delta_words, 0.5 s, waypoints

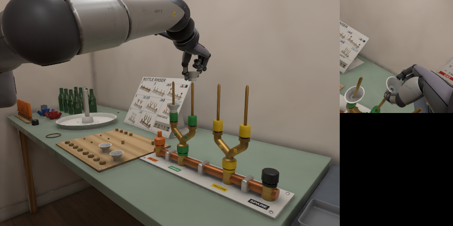R 67 27 675, -8 91 40, 80 -18 57, 17, tips 14 18 104, 13 57 105, 5 38 53, -9 36 47. Base. Camera 318, 0 20 98, 100 1 0

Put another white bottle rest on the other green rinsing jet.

R down 34 away 1 tipaway 0 close 15t499509499i501491498m500500500r500500500 B500500500
